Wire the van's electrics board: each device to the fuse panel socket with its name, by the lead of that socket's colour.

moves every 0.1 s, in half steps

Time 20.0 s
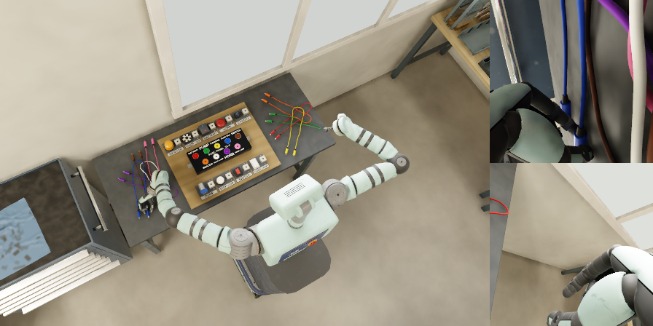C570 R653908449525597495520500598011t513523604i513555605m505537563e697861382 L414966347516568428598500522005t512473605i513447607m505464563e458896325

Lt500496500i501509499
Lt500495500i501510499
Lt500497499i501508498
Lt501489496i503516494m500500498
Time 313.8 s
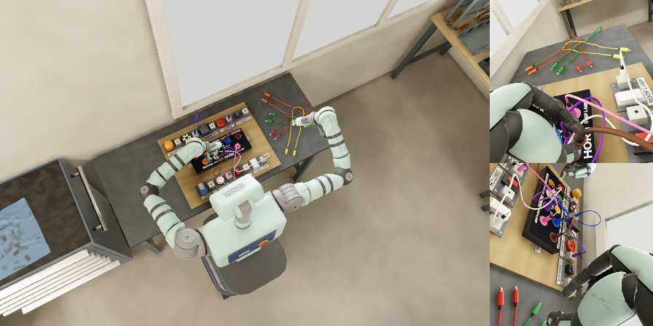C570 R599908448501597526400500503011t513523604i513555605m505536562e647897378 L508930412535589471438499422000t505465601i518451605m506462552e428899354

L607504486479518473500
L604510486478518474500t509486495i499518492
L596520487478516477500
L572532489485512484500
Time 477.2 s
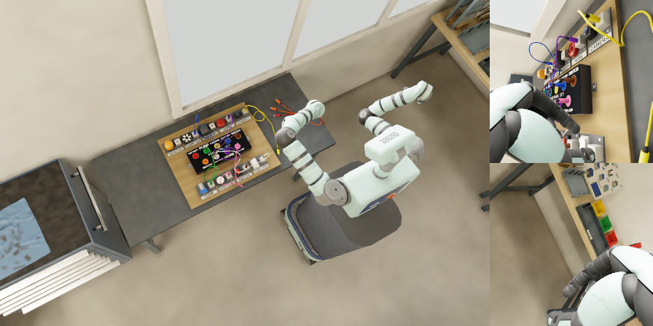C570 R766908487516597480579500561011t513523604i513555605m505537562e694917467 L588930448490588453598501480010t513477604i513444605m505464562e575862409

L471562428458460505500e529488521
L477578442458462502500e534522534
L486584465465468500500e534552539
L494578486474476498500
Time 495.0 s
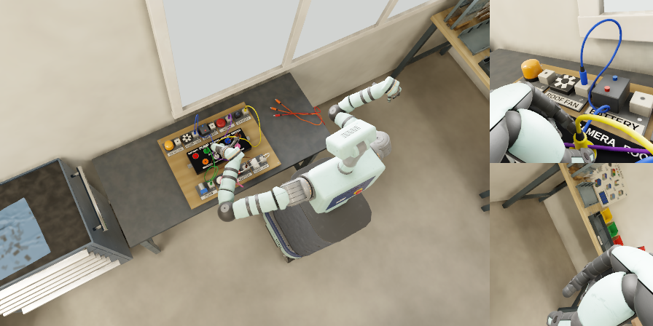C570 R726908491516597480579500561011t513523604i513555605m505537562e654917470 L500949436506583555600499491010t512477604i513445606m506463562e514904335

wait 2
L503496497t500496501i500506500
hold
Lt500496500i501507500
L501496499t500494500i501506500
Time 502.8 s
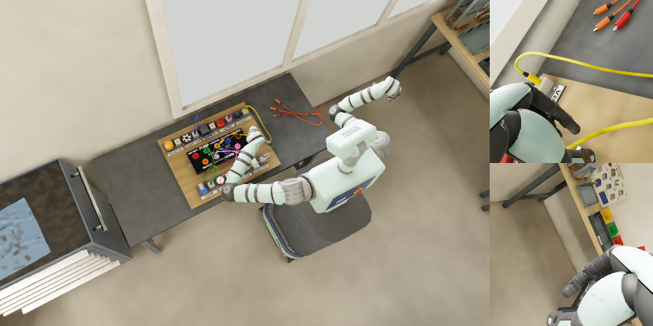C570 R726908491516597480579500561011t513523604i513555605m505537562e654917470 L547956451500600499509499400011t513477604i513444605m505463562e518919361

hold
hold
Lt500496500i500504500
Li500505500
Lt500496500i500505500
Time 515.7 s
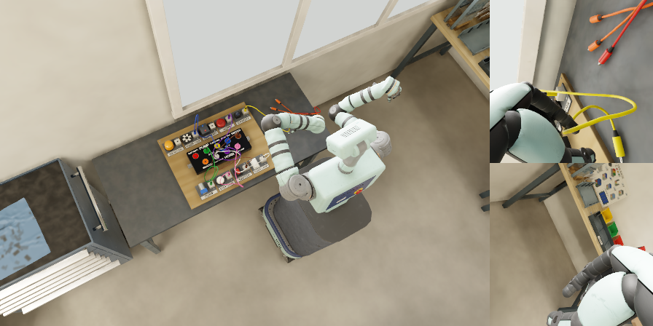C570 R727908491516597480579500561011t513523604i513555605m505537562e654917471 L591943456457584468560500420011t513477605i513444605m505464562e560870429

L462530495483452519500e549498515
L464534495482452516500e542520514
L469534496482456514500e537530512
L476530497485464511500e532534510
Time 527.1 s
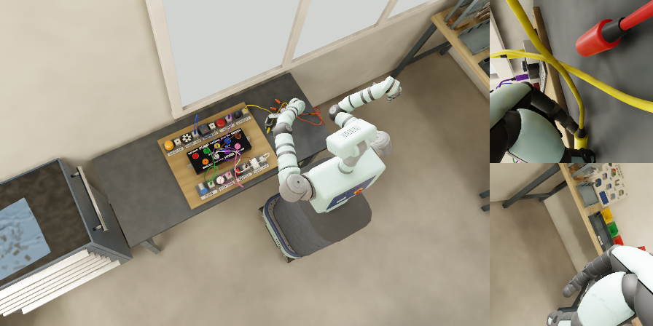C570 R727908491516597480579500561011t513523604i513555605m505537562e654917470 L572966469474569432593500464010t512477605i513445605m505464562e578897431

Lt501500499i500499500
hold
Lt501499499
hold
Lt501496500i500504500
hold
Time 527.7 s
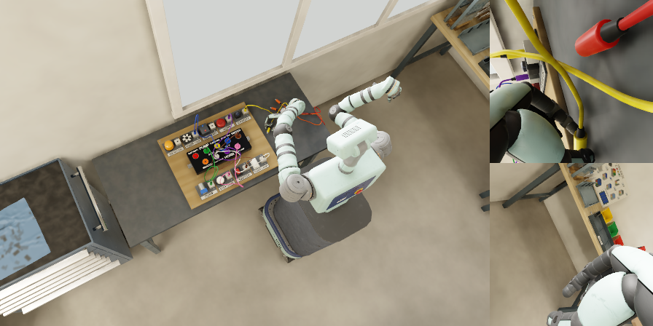C570 R727909491516597480579500561011t513523604i513555605m505537562e654917470 L572966469474569432593500464009t512476604i513445605m505464562e578897431

Li501505500
Lt501497500i501506500
Lt501497501i501506500
Lt500497500i501507499
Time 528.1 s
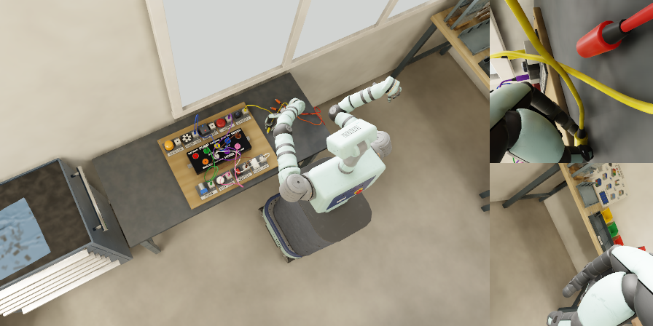C570 R727908491516597480579500561011t513523604i513555605m505537562e654917470 L571966469473569432593500464005t513473604i513447606m505464562e578897431

Lt500496500i501509499
Lt500495500i501509499
Lt501493498i502510497
Lt502484494i503518492m500500498
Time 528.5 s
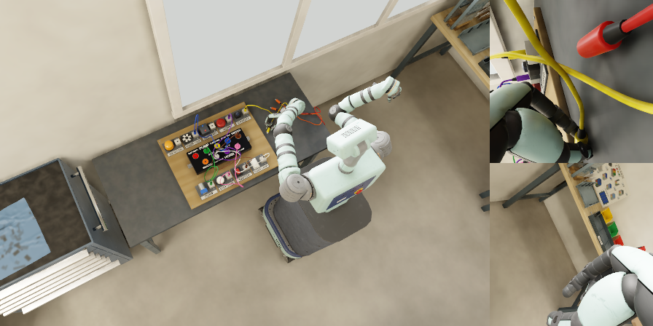C570 R727908491516597480579500561011t513523604i513555605m505537562e654917470 L571965469473569432593500464002t512471605i513450607m505464562e578897431

Lt503477489i505525487m500500497
Lt503478490
L501498496i505526488m500500497
L501490496
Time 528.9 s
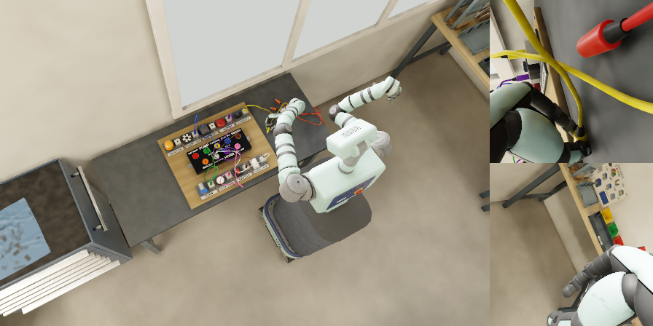C570 R726908491516597480579500561011t513523604i513555605m505537562e654917470 L571965469473569432593500464000t513469604i513450606m505464559e578897431

L501478496m500500497
L500466494t502483494i504520492
L498456496t501490497i502513496m500500497
L500446497
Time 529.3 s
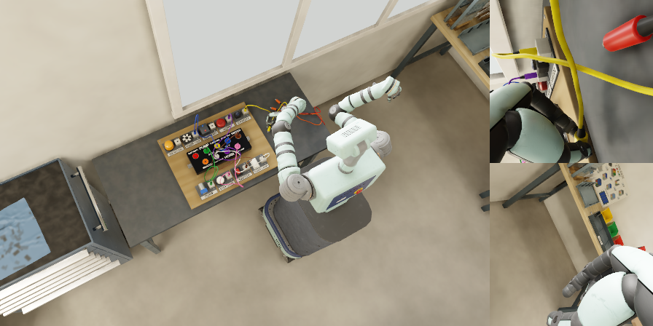C570 R727908491516597480579500561011t513523604i513555605m505537562e654916470 L572959468474569432593500464001t513471604i513451606m505464556e575891432

L500446497t501489496m500500498
L500456497t501487496i502514495m500500498
L498470496t501488496i502513495m500499498
hold
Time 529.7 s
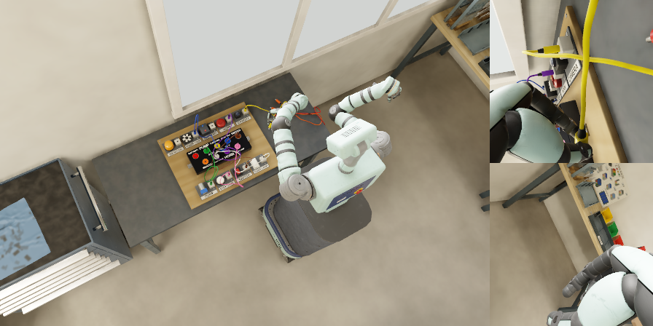C570 R727908491516597480579500561011t513523604i513555605m505537562e654917470 L572950468474569432593500464002t513471605i513451606m505463554e573882432

hold
hold
L500496497
L500494497
L498480496506498497500
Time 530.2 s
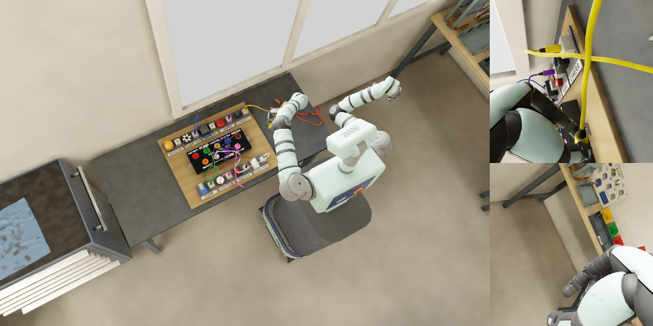C570 R727908491516597480579500561011t513523604i513555605m505537562e654916470 L572950468474569432593500464002t513471605i513451606m505462553e574882432

L497458494515496495500
L484432488528494490500t501487496
L466414478540492485500t502484495i503516494
L440422465550490483500t502482494i503518493
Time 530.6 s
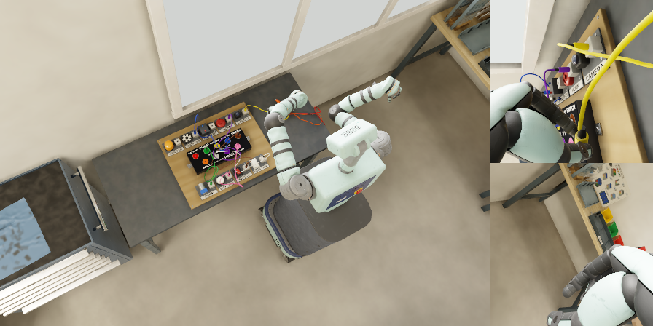C570 R727909491516597480579500561011t513523604i513555605m505537562e654916470 L569940467480580443594500467002t513471605i513451606m505462553e560865428

L417442454553490483500t502480492i503520491
L406464449552490485500t503478491i504522490
L400482447552490485500t503476490i504524488
L398492445552490485500
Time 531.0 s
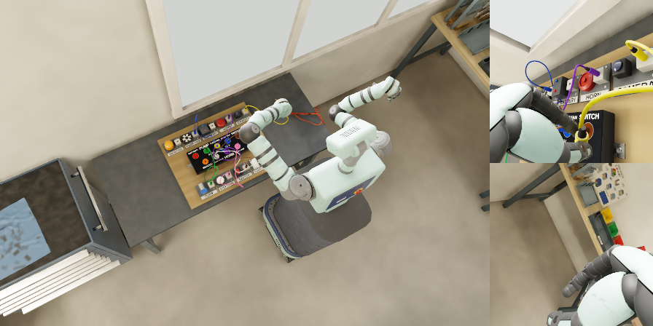C570 R726908491516597480579500561011t513523604i513555605m505537562e654916470 L549930458496599484597500474001t513471605i514451606m505462553e531855406

L400496444553488486500
L402498444553488489500t503477490e416540348
L400500444553490492500t503479491i503521490e440540346
L398500445555490493500t504478491i504522490e464532346
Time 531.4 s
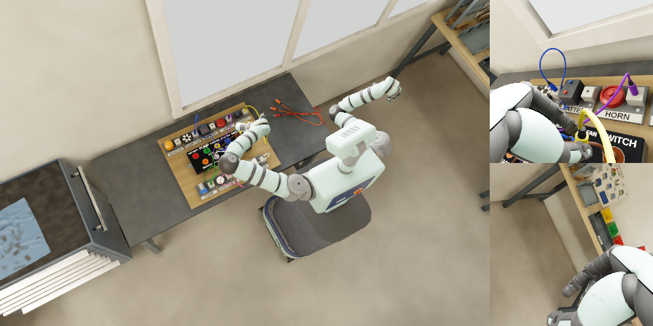C570 R726908491516597480579500561011t513523604i513555605m505537562e654917471 L527930448506597525598499482001t512471605i514452606m505462553e512861372

L400500447555488493500t503483493i502517493e486522358
L404508448554488495500t503481493i503518492
L411514452551492495500t503479492i504520491
L433520464537494498500t503477490i504522489e507522433
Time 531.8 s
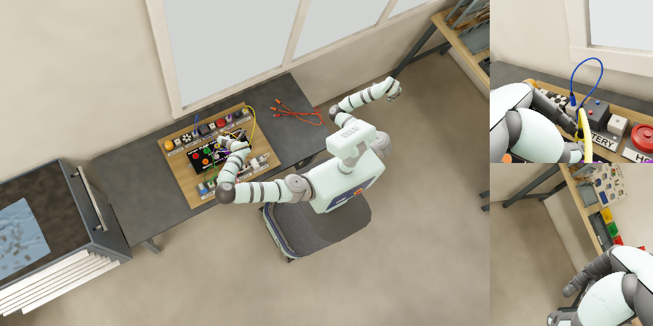C570 R726908491516597480579500561011t513523604i513555605m505537562e654917471 L505932438508578562599499490001t513471605i513452606m505463553e511865343

L459528476521496500500t503476489i505523489e501538463
L478526488511498499500e498536479
L494518495t503479491i504521490e498532493
L501508499t502484495i503516494
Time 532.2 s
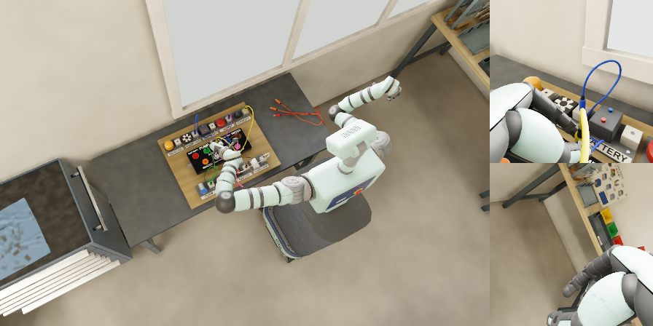C570 R726908491516597480579500561011t513523604i513555605m505537562e654916470 L499937435507572569600499491001t513471604i513452606m505463553e511872337

Lt502489496i502511496
Lt502488496
hold
hold
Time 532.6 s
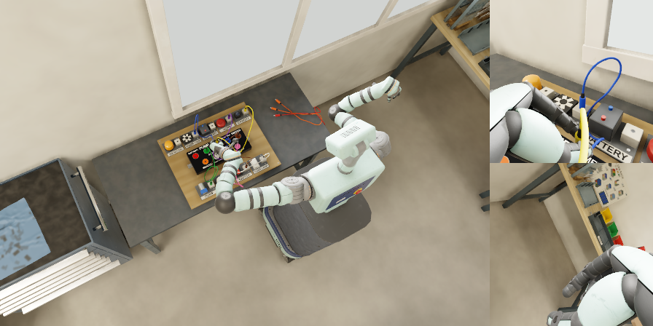C570 R726908491516597480579500561011t513523604i513555605m505537562e654917471 L499937435507572569600499491002t513471604i513451606m505463553e511872338

hold
hold
L504496498
hold
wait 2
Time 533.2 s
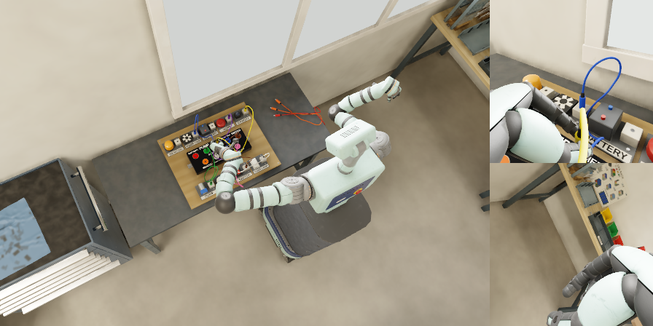C570 R726908491516597480579500561011t513523604i513555605m505537562e654917471 L499937435507572569600499491002t513471604i513451606m505463553e511872338

L508504500498500496500
L513512501498500490500
L511518499499500486500
L510524498499500483500
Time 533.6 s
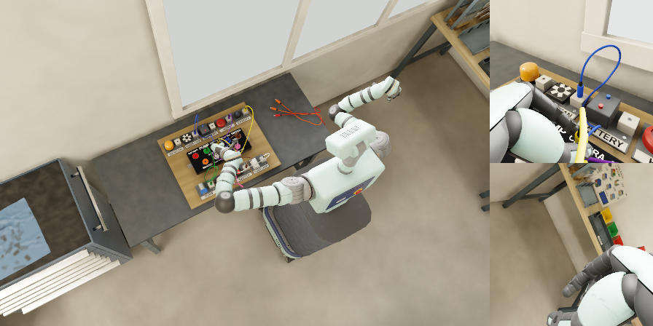C570 R726908491516597480579500561011t513523604i513555605m505537562e654917471 L501940435512572569599492491002t513471604i513451606m505463553e511873338

L507528498499500483500
L501528499499500483500
L501524499
L501516499500500497500
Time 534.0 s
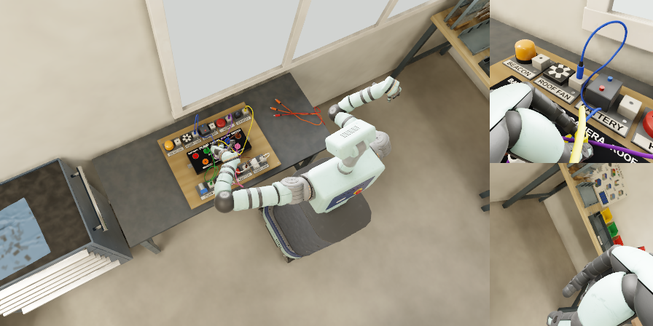C570 R726908491516597480579500561011t513523604i513555605m505537562e654917471 L502948435520570568598481491002t513471604i513451606m505463553e510876339

L499506499t501489497i502513496
L493498499
L490496499
L490496499
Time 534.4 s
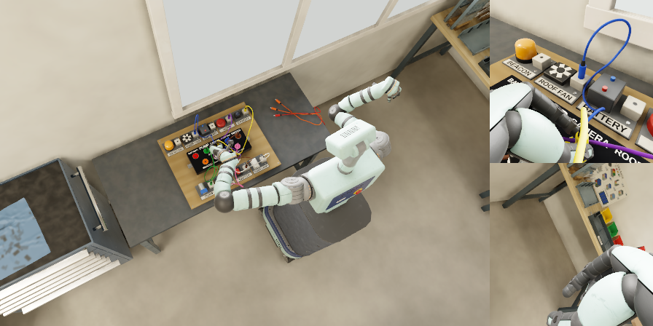C570 R726908491516597480579500561011t513523604i513555605m505537562e654917471 L500948435520570568598481491002t513472605i514452606m505463553e510876339

L490496499
L490496499
L494496500
L497496500
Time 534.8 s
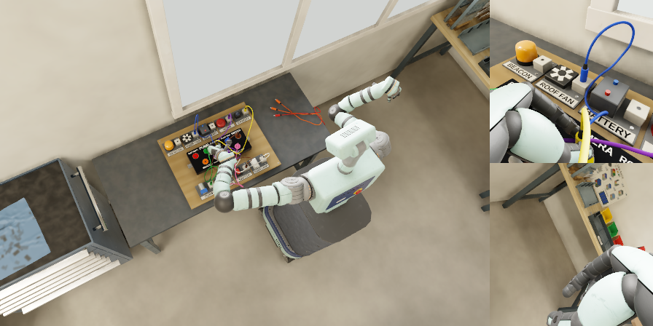C570 R726908491516597480579500561011t513523604i513555605m505537562e654917471 L498948435520570568598481491002t513472605i514452606m505463553e510876340

hold
hold
hold
L503500497500500503500
L504500496500500508500
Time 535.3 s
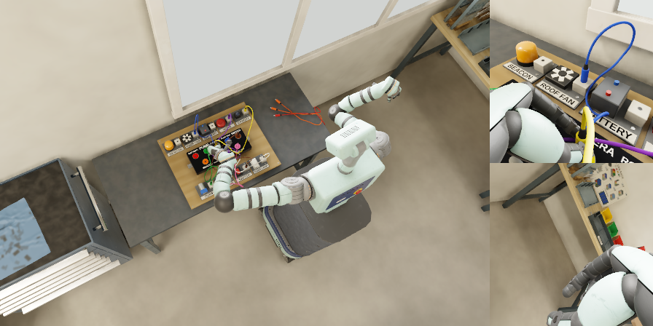C570 R726908491516597480579500561011t513523604i513555605m505537562e654917471 L498949435518571568598483491002t513472605i514452606m505463553e510877340

L508500497501500514500
L510502498501500517500t501485495i503515494e499522499
L508502500501500517500t501482494i503517493e500534494
L508502500502500515500t501480493i502519492
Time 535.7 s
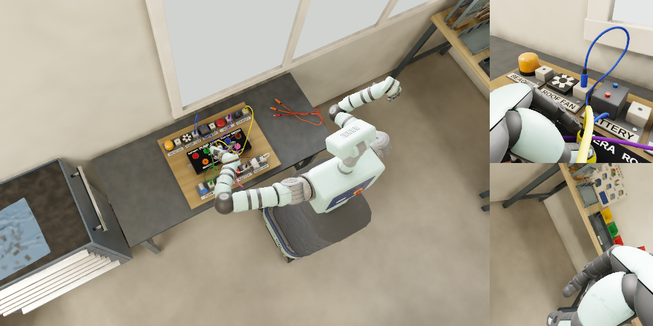C570 R726908491516597480579500561011t513523604i513555605m505537562e654917471 L499949435510572569599495491002t514472605i518453606m505463553e510881339

L506502497502500510500t501478491i500521490e501524496
L503504500502500507500t502476490i500523488
Lt502475490i502524488
hold
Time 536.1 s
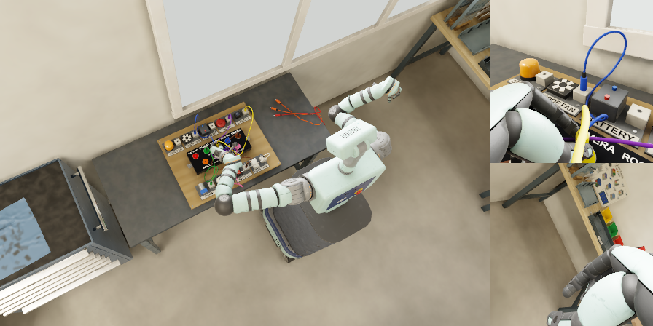C570 R726908491516597480579500561011t513523604i513555605m505537562e654917470 L499949435507571570600500491001t513471605i514452606m505463553e510884338

L501502499
hold
hold
hold
L503506497
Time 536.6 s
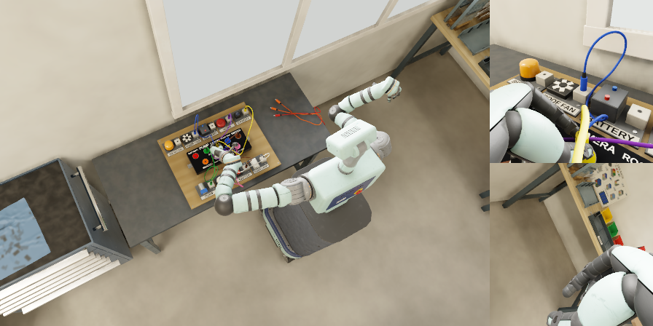C570 R726908491516597480579500561011t513523604i513555605m505537562e654917470 L499949435507571570600500491001t513471605i513452606m505463553e510884338

L503508497e501518499
L503510500e501522499
L503512500e501522499
L503516497
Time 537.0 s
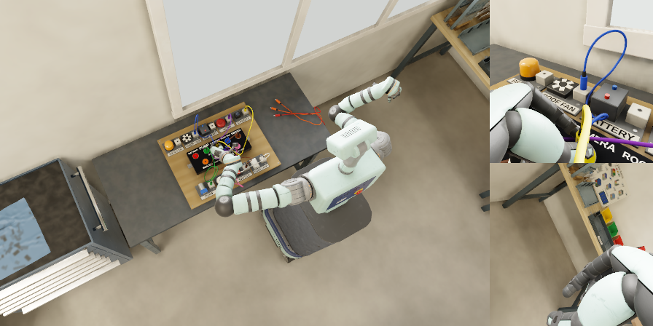C570 R726908491516597480579500561011t513523604i513555605m505537562e654917470 L499950435506571570600500491001t514471605i513453606m505463553e511886337

L503518497
L503520500e501524501
L503522500e501524499
Le501520499
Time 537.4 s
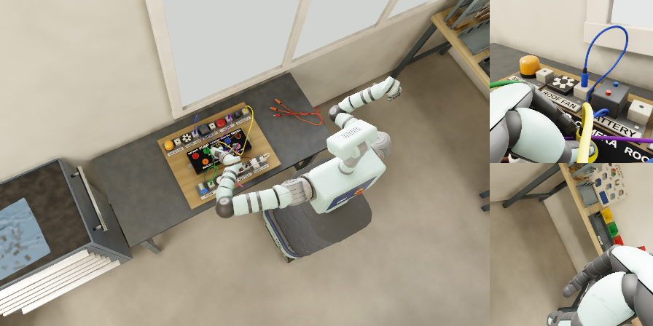C570 R726908491516597480579500561011t513523604i513555605m505537562e654917470 L499952435506571570600500491001t516471605i513452606m505463553e511889336

L504514498
hold
hold
hold
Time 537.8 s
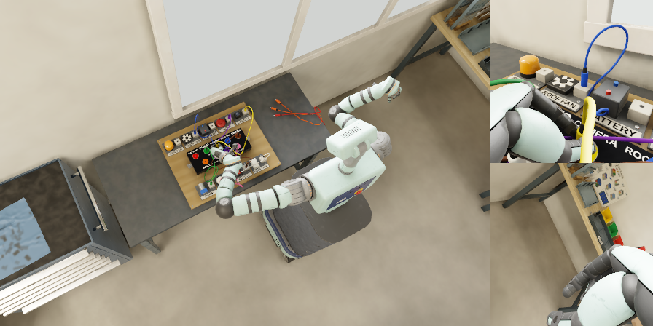C570 R726908491516597480579500561011t513523604i513555605m505537562e654917470 L499952435506571570600500491001t517471605i513452606m505463553e511890336

L504508498e501512499
L506504497e503514494
L506500497e503510494
L506496497e501504496
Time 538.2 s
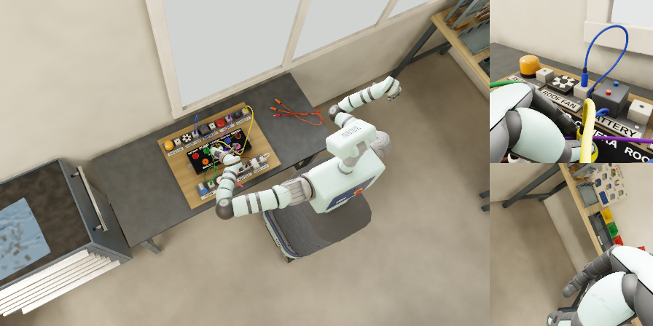C570 R726908491516597480579500561011t513523604i513555605m505537562e654917470 L499951435506571570600500491001t516471605i513452606m505463553e512890335

Le501506499
hold
hold
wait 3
Lt499483493i504518492m500500502
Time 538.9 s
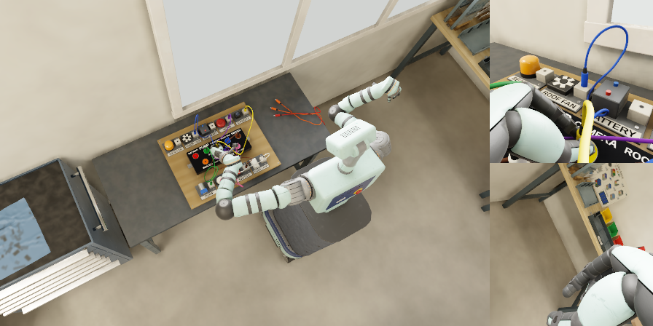C570 R726908491516597480579500561011t513523604i513555605m505537562e654917470 L499951435506571570600500491001t516470605i513451606m505463553e512891335

Lt497496497i501504497m500500504
Lt497505499i500494499m500501508
Lt497507500i500494500
Lt497507501i499494500
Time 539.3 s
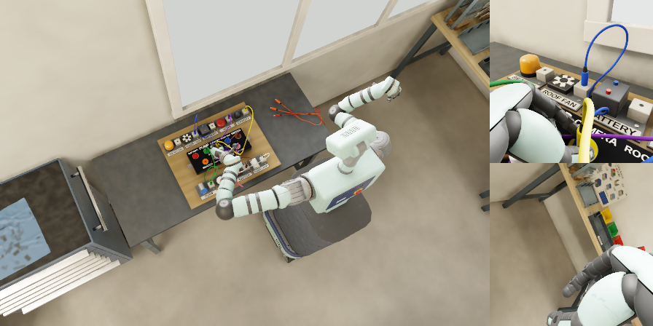C570 R726908491516597480579500561011t513523604i513555605m505537562e654917470 L500951434507572570600499491006t514474604i513447605m505464560e512891334

L501496499t499504500m500500502
Lt500501500i500499500
L501494499m500500501
L502480489i500501500e502490489
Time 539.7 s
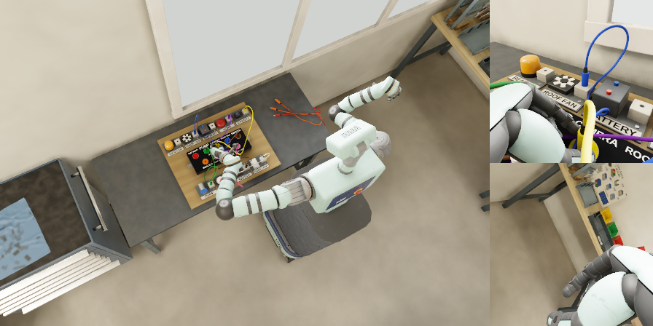C570 R726908491516597480579500561011t513523604i513555605m505537562e654917470 L499951434507572570600499491011t513477604i513444605m505464562e512891334

L502460477e505470477
L500432473496504502500e507446474
L505410483490508502500
L533418514479518502500
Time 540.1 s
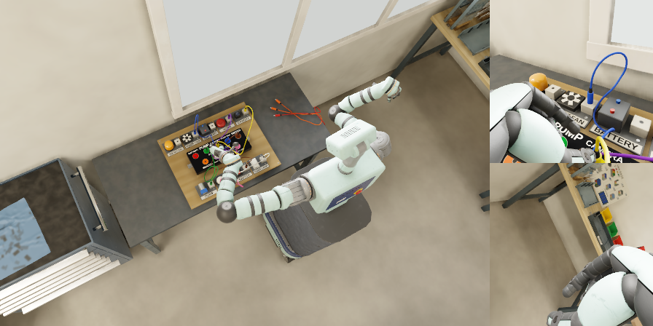C570 R726908490516597480579500561011t513523604i513555605m505537562e654916470 L500936430509576565599500487011t513477604i513444605m505464562e513878329

L563442547468528506500
L580466564462534509500
L588482569460536512500
L594490569460538515500
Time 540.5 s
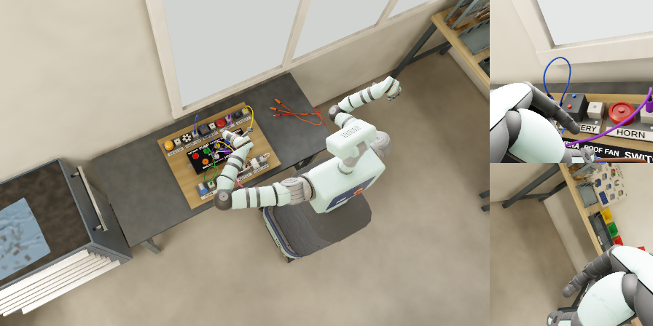C570 R726908491516597480579500561011t513523604i513555605m505537562e654917470 L518930443515592537592500462011t513477604i513444605m505464562e509884344

L594492569461536516500
L595492568464536519500
L595494568466536523500
L594496566469536526500
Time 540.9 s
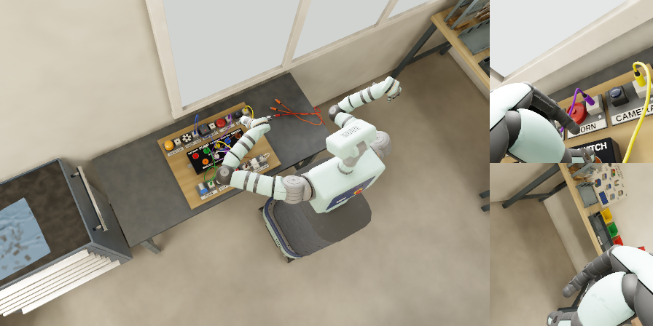C570 R726908491516597480579500561011t513523604i513555605m505537562e654917470 L539930457506600507578500438011t513477604i513444605m505464562e511892374

L594496566470536527500
L594496566472534528500
L595496565473534530500e571474624
L597498563476536532500e583478613
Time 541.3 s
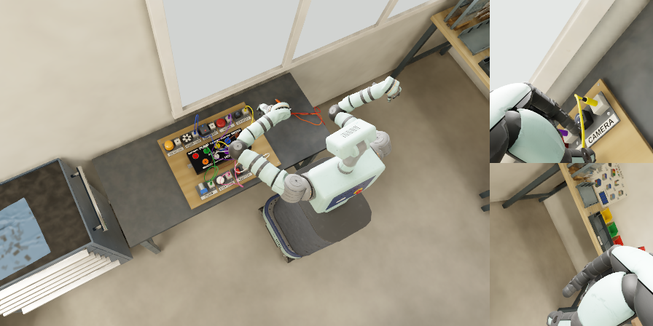C570 R726908491516597480579500561011t513523604i513555605m505537562e654917470 L557930470485598488561499421011t513477604i513444605m505464562e525888403

L595500562479536535500e594492599
L596506560482536535500e603506586
L593520558485536535500
L582546550486536536500
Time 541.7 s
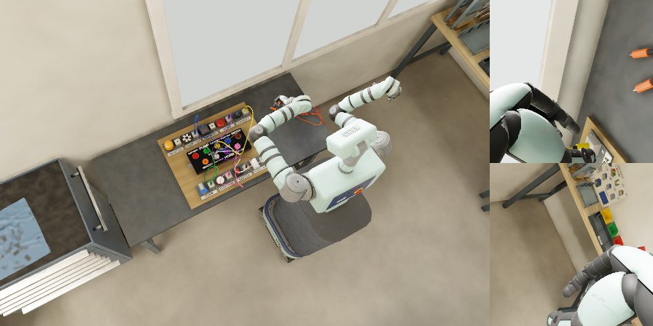C570 R727908491516597480579500561011t513523604i513555605m505537562e654917470 L579933485451585481534499406011t513477604i513444605m505464562e547888423

L567570539489536536500
L542582522493530531500
L520582508497524524500
L506566500499516516500
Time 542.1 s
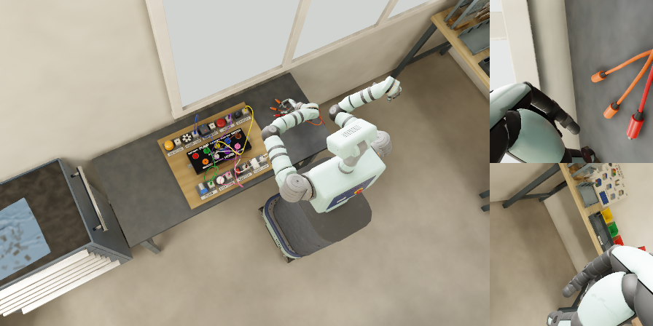C570 R727909491516597480579500561011t513523604i513555605m505537562e654917470 L587950490429570489514499401011t513477604i513444605m505464562e563898428

L500544497500508506500
L498522496
hold
hold
hold
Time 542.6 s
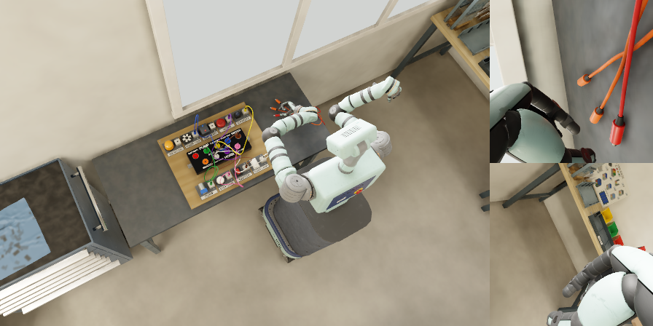C570 R727908491516597480579500561011t513523604i513555605m505537562e654917470 L587954490428569491512500401011t513477604i513444605m505464562e565901427

hold
hold
L497496494
hold
hold
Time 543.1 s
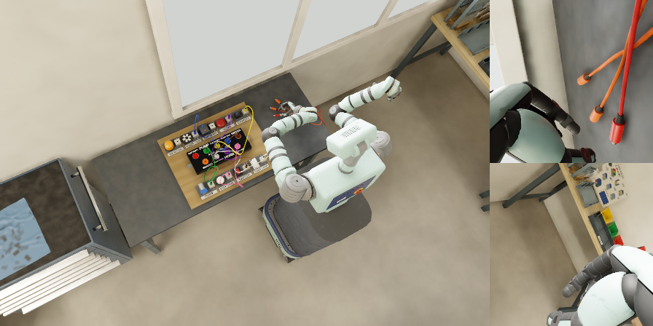C570 R727908491516597480579500561011t513523604i513555605m505537562e654917470 L587954490429569491512500401011t513477604i513444605m505464562e564901427

hold
L499508499501500501500
L499522499
L497534497500498503500
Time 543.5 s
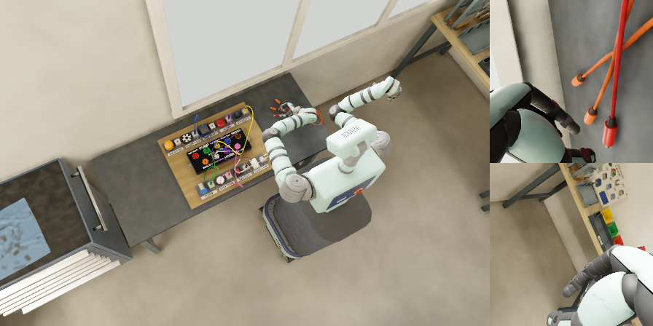C570 R727908491516597480579500561011t513523604i513555605m505537562e654917470 L586957490428569491512500401011t513477604i513444605m505464562e565903427

L497540497
L499534499e516512501
L499524499
L500514497
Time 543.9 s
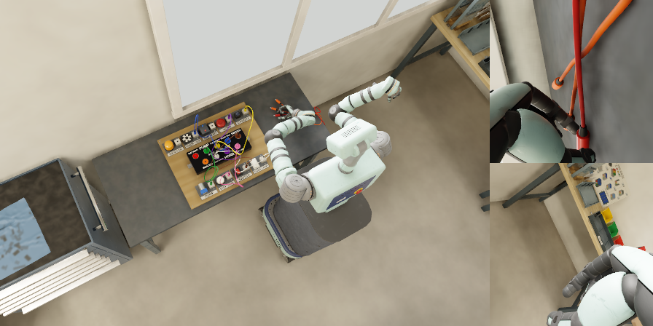C570 R727909491516597480579500561011t513523604i513555605m505537562e654917470 L586965491427568490513500401011t513477604i513444605m505464562e568906426

L498504496
L498500496
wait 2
Lt501496500i501506500
hold
